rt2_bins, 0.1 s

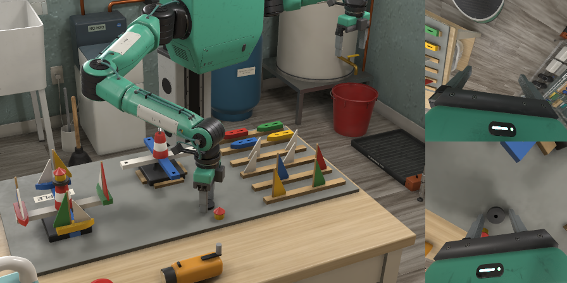R 633 -476 867, 0 0 -100, -60 80 0, 58. L 470 261 1095, 0 1 -100, 0 100 1, 110. Base. Camera 1748 -1349 1833, -68 55 -48, 62 78 1

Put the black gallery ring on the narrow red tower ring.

0 128 128 128 128 128 128 214 128 128 128 128 128 128 0 128 128 128
